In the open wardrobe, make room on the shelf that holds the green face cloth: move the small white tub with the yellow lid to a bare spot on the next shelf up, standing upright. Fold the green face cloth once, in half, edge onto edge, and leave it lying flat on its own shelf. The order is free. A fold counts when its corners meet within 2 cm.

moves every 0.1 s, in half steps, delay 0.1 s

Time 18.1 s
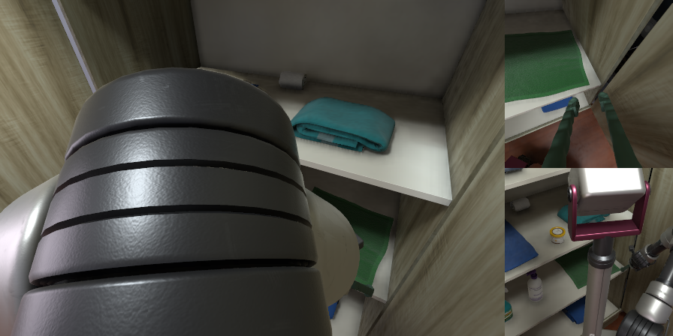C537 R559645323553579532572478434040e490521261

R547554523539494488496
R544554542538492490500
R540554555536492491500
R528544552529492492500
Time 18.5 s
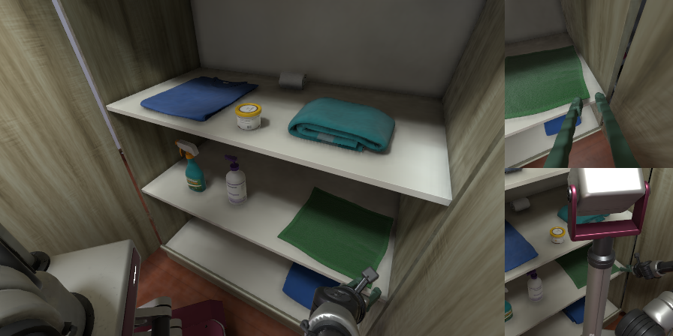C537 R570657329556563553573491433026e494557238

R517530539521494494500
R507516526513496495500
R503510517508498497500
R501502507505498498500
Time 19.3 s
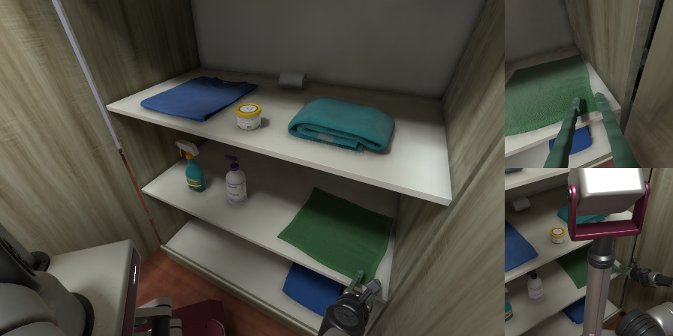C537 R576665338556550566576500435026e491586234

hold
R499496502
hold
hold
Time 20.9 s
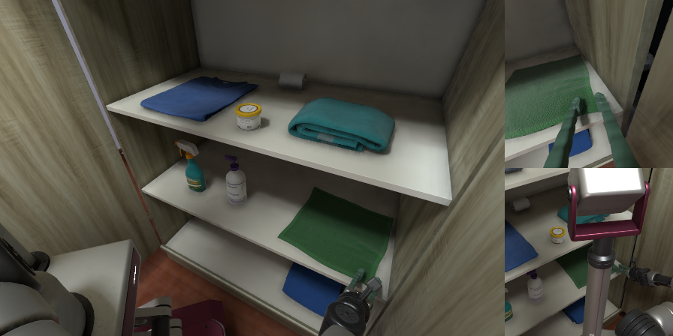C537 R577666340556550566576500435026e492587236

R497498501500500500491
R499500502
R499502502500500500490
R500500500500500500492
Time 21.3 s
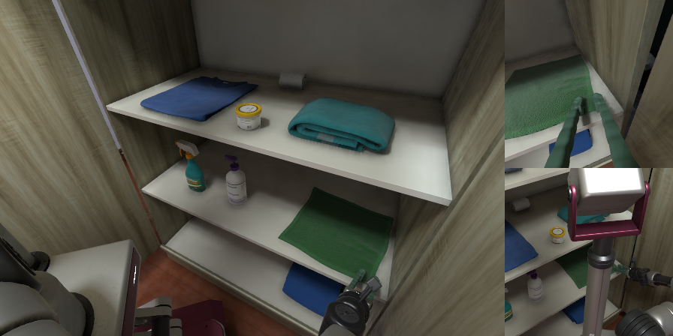C537 R577666340556550566576500435017e492587236

R498500499500500500493
hold
R498500499
hold
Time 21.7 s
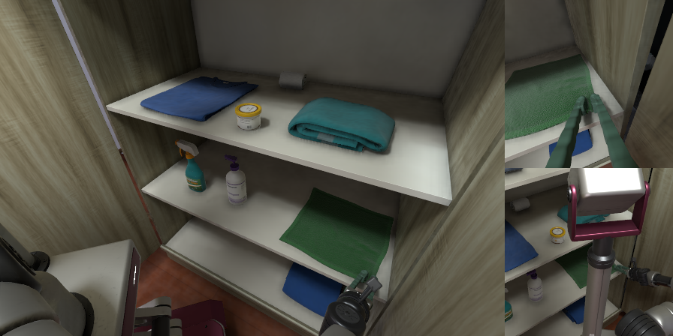C537 R577666340556550566576500435007e492587236

R496498498
R496490500
R495480502
R494468504
R494464504
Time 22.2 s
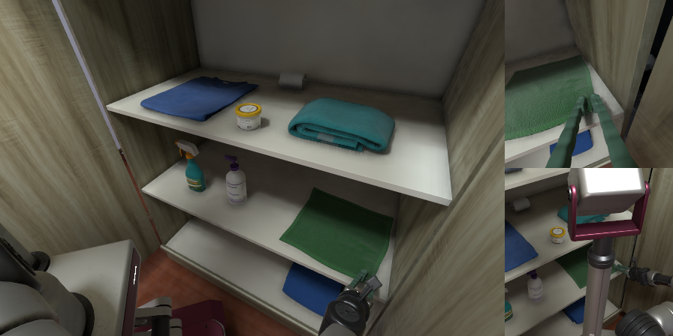C537 R577664340556550566576500435007e492585236

R495474502
R496484503
R497492501
hold
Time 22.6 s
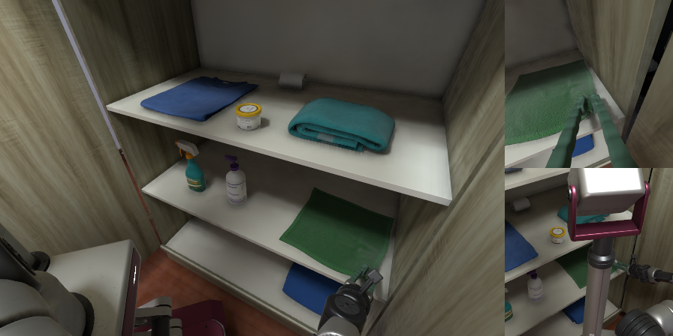C537 R576659341556550566576500435007e493580236

hold
hold
hold
hold
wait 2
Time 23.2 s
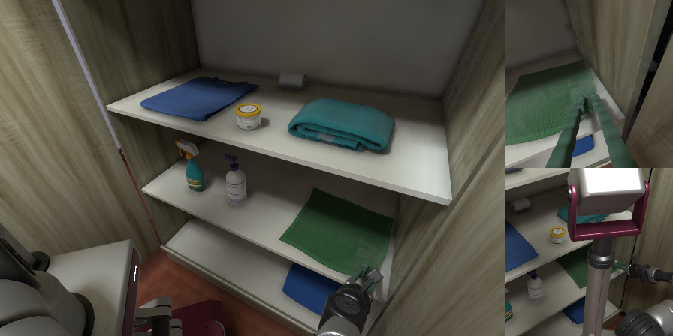C537 R576659341556550566576500435007e493580236

R493490501499500497500
R487478505495498496500
R479464512493494492500
R468454520492492489500
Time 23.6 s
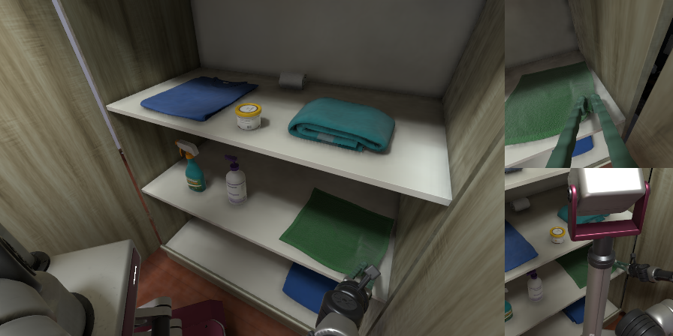C537 R574655342556550566577497436007e493578235

R456448527491490487500
R446444534488486483495
R439452539486484482500
R434460544485484481500
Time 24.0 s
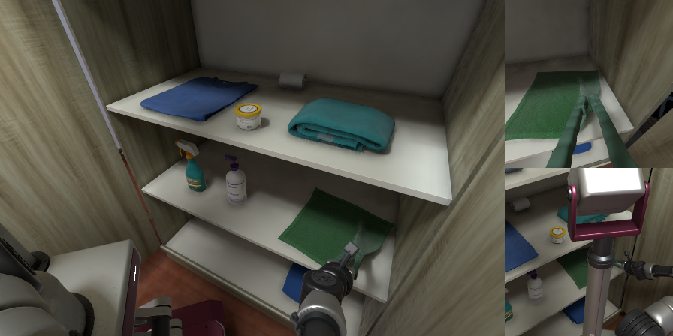C537 R565645348556549567581483444002e494567236

R430470548485484480500
R428482547485482480500e520476550
R428494547484482479500
R427502549484482479500
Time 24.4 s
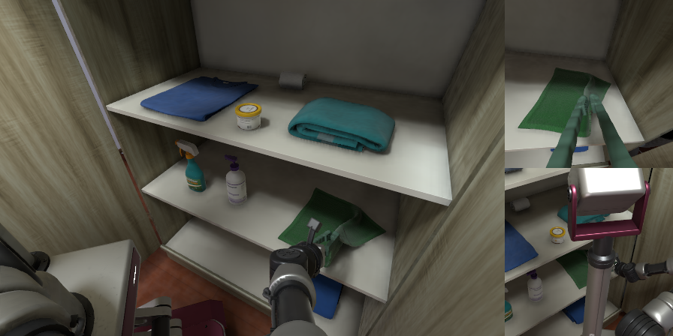C537 R550640358555548568583465457002e496557242

R428514547485484480500
R431524546485484480500
R435538542485484480500
R443546535486486482500
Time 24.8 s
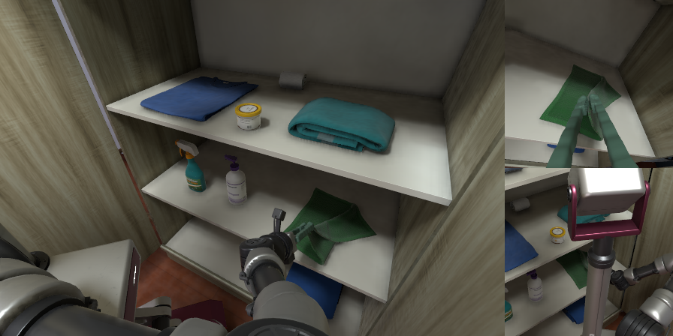C537 R535644369554547569581448472002e500556254

R456548527489488486500
R468542520492490489500
R482532509495494493500
R492520503495496496500
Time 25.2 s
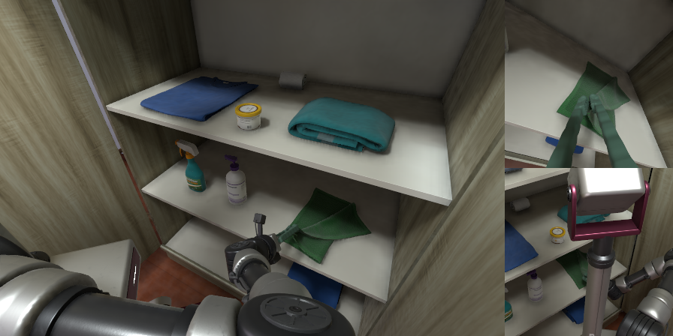C537 R526654374553547570577438483002e503564263

hold
R497500501
R498498499
hold
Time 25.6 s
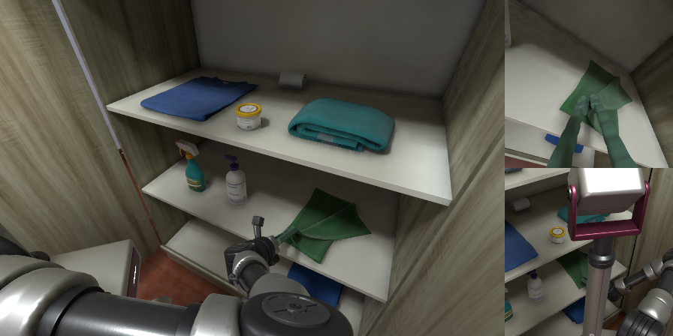C537 R526656374553547570576437484002e504565265

hold
R488502505
R479508512
R468518516
R463522517
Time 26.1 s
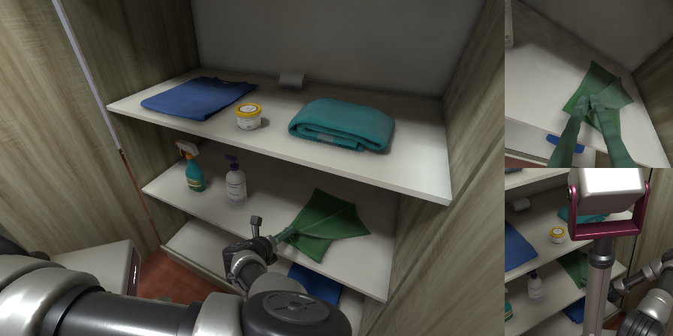C537 R524657375553547570576437484002e504567266

R471522515
R483518507500500500516
R492510503
R495502502
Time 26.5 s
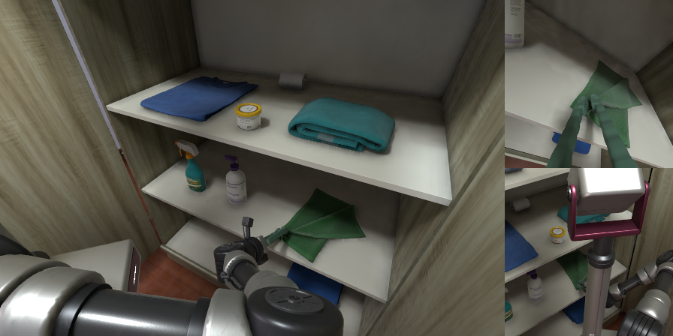C537 R519662378553547570576437484010e505573270

hold
hold
R497496501
R496494500
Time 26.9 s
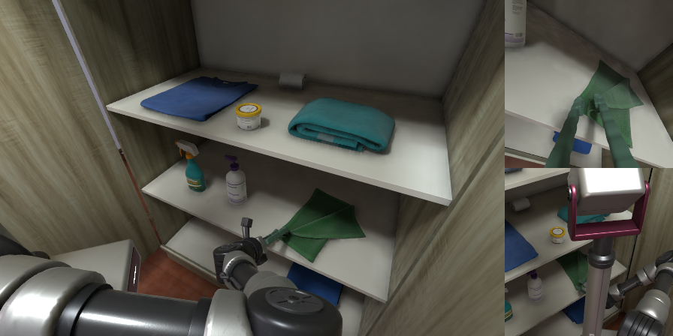C537 R518662378553547570576437484018e505574271

R492486503500500500503
R491478505500500500505
R496472505502504501500
R502470501505510503503
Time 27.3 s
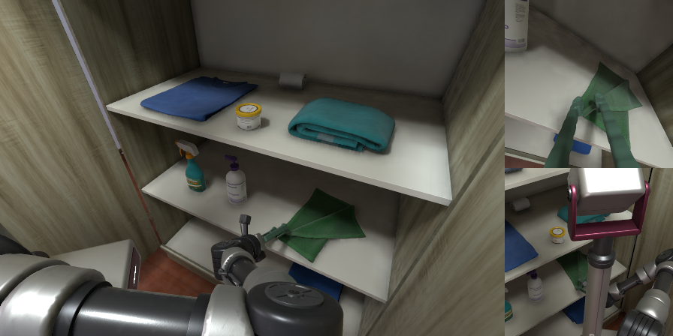C537 R517659379553547570576438484023e505572271

R514468498510518507500
R530466499514524509500
R544474501515528510500e500514504
R555488502514530511500
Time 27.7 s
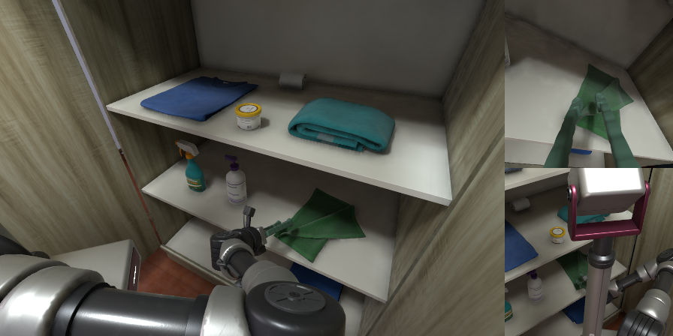C537 R522652379560545565576444468026e505571270

R561494503514530511500
R561494503517530511500
R561496503517530511500
R561498503515530510500
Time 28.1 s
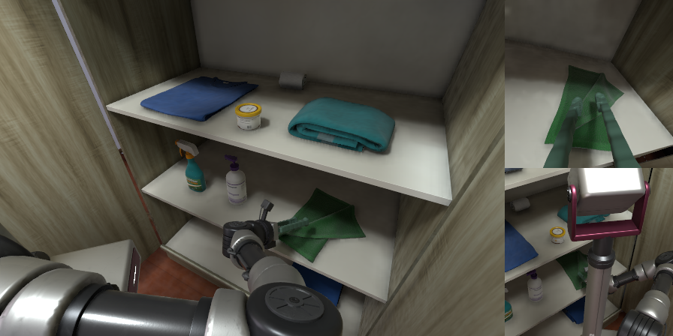C537 R535651380570544556571456446026e505575271

R561496503515530510500
R561496503516530512500
R561496503516530512500
R561496503515530510500
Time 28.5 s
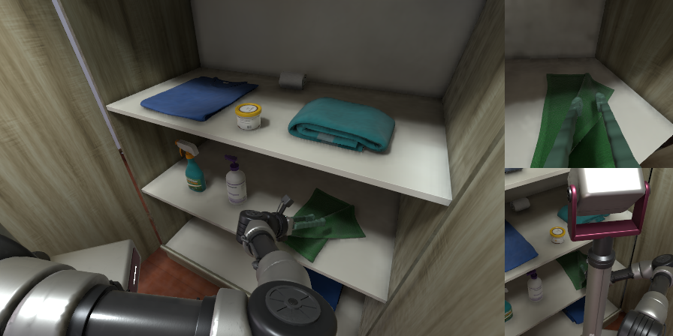C537 R549651381577545545560469426026e505580274

R559496502515530510500
R562498501514530511500
R563502504514530511500
R563510504517530511500
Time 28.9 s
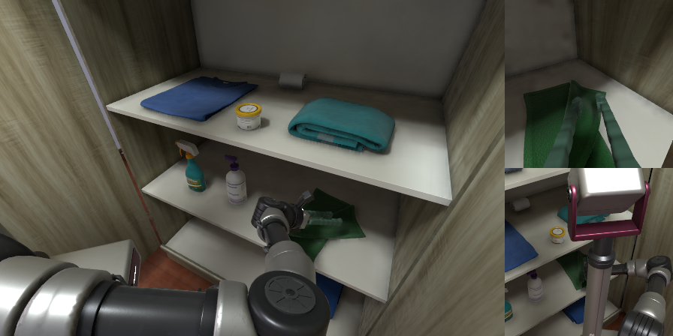C537 R563651381582548532544483412026e504584280

R564520502515528510500
R565528503515528510500
R554530504512524508500
R537526502508516506500
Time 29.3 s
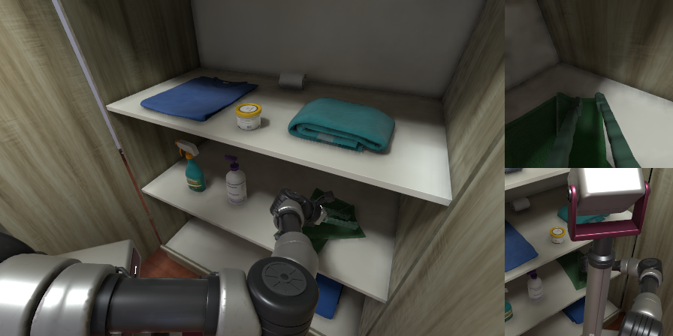C537 R578656382583552519525497403026e503590289

R520516501505508503500
R506510501
hold
R498498499500500500500
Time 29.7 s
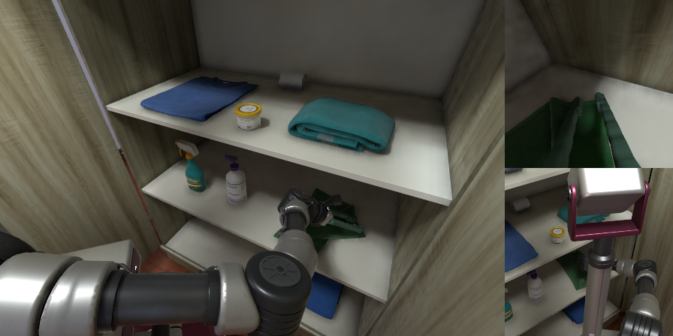C537 R582660383583553516519500402026e502593294

hold
hold
hold
R500500496
R503502495
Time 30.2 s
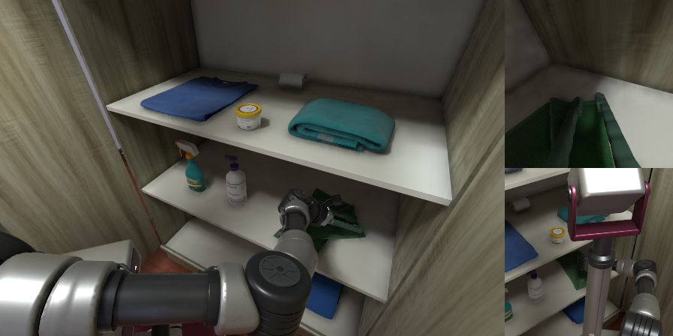C537 R582660383583553516519500402026e502593294

R505504494
R505504494
R503506495
R499508497
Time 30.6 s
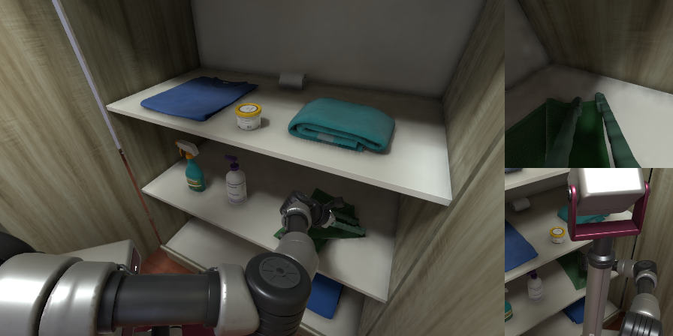C537 R584662381583553516519500402026e502594293

R498508499
R497510501
R496510500
R496510498
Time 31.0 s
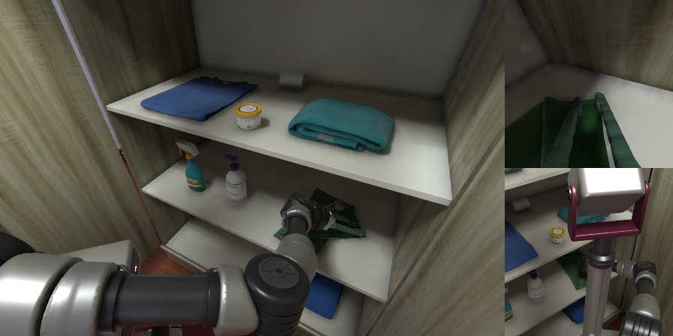C537 R584664382583553516519500402026e502595294

R496508498
R498510499
R498510499
R496496498
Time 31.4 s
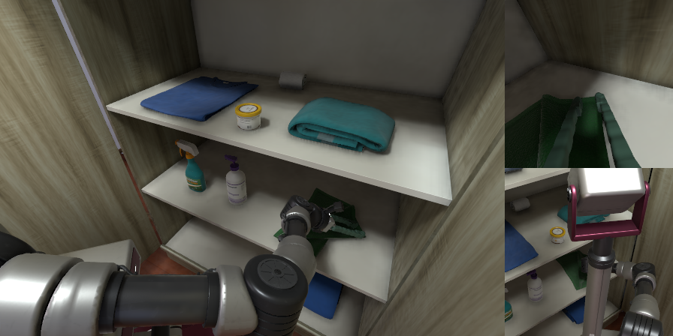C537 R584666381583553516519500402026e501596294

hold
R498498499
hold
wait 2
R498500499500500500491
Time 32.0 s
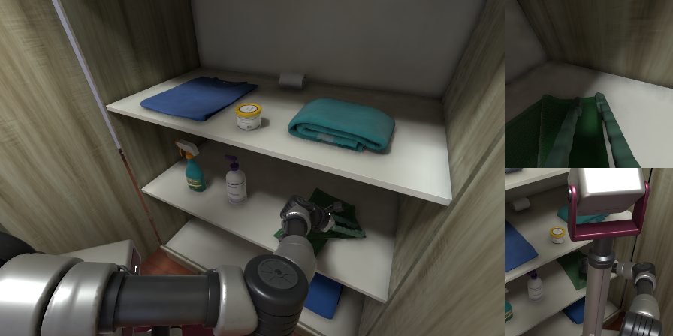C537 R584666381583553516519500402026e501596294

R500502500500500500490
R497500501500500500490
R496500500500500500492
R498500499500500500492
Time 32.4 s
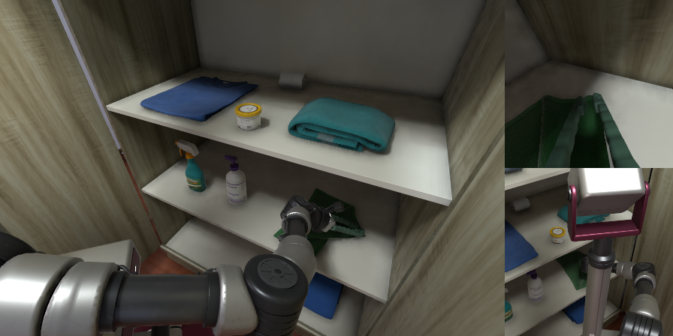C537 R584666381583553516519500402016e501596294

hold
hold
R496498500
R495490502
R494480504
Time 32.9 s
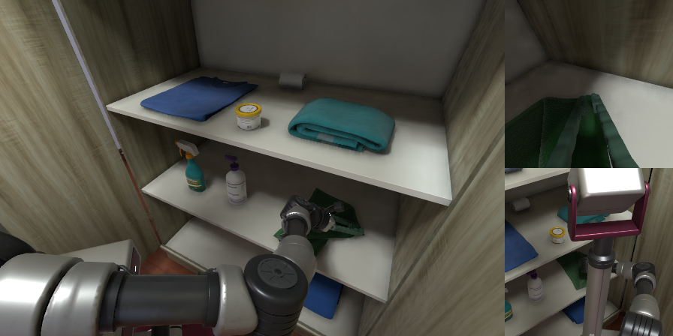C537 R584666381583553516519500402007e501596294

R495470506
R495466506
R495472506
R496482503
